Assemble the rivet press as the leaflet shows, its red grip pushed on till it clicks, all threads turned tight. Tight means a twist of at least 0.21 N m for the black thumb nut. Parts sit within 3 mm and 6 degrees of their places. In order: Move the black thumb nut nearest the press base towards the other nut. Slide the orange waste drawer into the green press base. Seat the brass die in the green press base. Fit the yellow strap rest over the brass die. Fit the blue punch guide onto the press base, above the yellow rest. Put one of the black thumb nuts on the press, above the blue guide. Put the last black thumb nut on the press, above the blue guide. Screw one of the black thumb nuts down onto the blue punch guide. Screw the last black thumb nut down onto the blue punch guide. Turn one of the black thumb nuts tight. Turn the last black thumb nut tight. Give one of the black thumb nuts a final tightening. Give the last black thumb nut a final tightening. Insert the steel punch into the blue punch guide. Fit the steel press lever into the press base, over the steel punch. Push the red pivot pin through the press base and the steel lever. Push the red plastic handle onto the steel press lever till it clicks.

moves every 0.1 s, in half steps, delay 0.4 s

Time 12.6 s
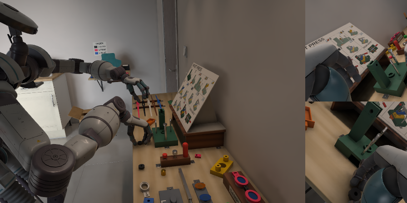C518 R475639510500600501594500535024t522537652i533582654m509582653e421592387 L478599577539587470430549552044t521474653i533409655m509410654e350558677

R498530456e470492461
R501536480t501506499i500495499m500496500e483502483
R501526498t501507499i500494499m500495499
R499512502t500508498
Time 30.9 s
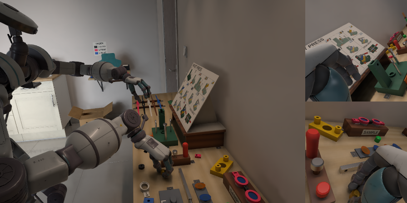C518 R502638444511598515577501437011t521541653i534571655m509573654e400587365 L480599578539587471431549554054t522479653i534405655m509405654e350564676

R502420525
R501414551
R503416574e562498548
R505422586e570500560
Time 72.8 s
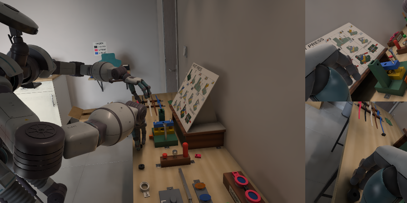C518 R475639501499600500516500599040t521528653i534587655m509589654e423568375 L480599578539587471431549554054t522479653i534405655m509405654e350564676

Rt501510498i499494499m500495499
R500496500t501507499i499495500m500496500
R502474501t500505499i500496500m500496500
R506446502500504500500t500504499i500495499e505472497
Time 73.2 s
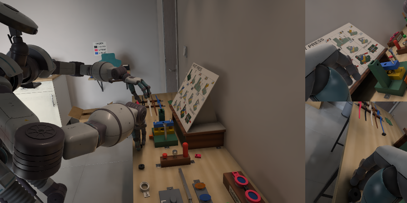C518 R475639501499600500516500599030t522533652i534583654m509584653e423568375 L480599578539587471431549554054t522479653i534405655m509405654e350564676

R521422513500518500500t500504500m500498500e513462503
R539412525500534500500t500500501i500497500m500500501e521464513
R555416537500542500500i500498500e532470527
R567424542500546500500t501502500i500497500e540472537
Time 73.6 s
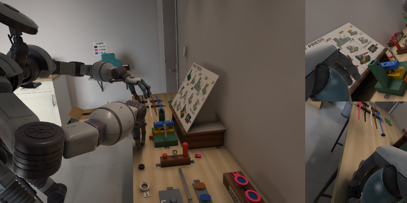C518 R476632502499600499519501598021t522538651i533579654m509579653e424566375 L480599578539587471431549554054t522479653i534405655m509405654e350564676

R573430544500546500500t501504499m500499499
R578436548498546499500t501505498i499497499m500498499
R582450552500548497500t501506498i499496499
R587468556500548497500t501507498m500498499
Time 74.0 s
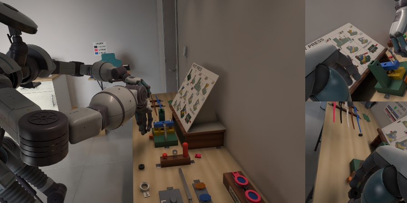C518 R486616508499600500544501590022t521537653i534579654m509580654e430559380 L480599578539587471431549554054t522479653i534405655m509405654e350564676

R588488557498546499500i499495499e548494583
R584500553498542499500t501507499i499493499m500497500e543494582
R558520537500528497500i499493498m500498500
R531536519500516497500t502508499
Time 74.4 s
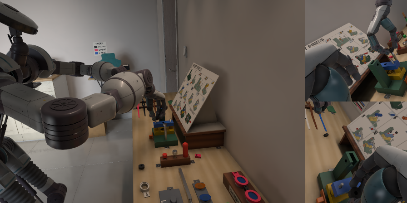C518 R506605519498600500575501566019t522539652i534579655m509578653e440556394 L480599578539587471431549554054t522479653i534405655m509405654e350564676

R512526505t502509498i499492498m500497499
hold
hold
R500502500
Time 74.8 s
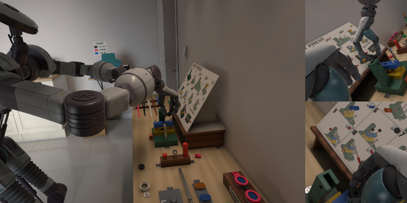C518 R516609526498600500585502552019t522538652i533578655m509577653e447557406 L480599578539587471431549553054t522479653i534405655m509405654e350564676

hold
hold
R501506498
R501510498
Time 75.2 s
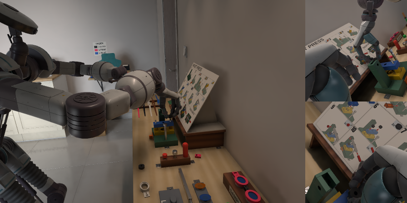C518 R516610526499600500586501551018t522538653i534578655m509577653e447558407 L480599578539587471431549554054t522479653i534405655m509405654e350564676

R501512498
R500510500
hold
hold
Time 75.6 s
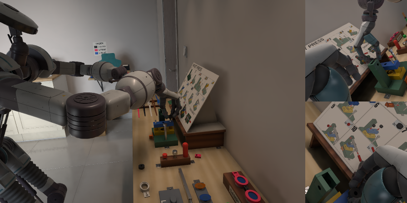C518 R517611526499600500586501551018t522538653i534578655m509577653e447558407 L480599578539587471431549554054t522479653i534405655m509405654e350564676

hold
R500508500
R500516500500506500500
R500514500500534500500
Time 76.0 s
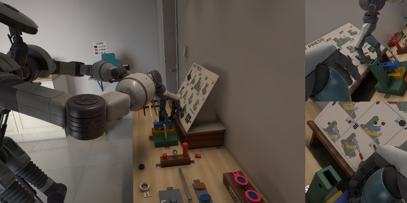C518 R517613526499600500586501551018t522538653i534578655m509577653e447559407 L480599578539587471431549554054t522479653i534405655m509405654e350564676

R499504502500564500500e513506534
R499504502498582499500t502511497m500499500
R499504502498580499500
R499502502498550499500
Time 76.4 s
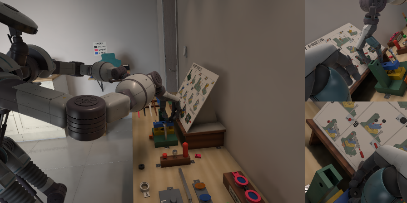C518 R517614526499600500590501543018t522538653i534578655m509576653e447561408 L480599578539587471431549554054t522479653i534405655m509405654e350564676

R500502500497520500500
R500502500
hold
Rt503508498i499494498
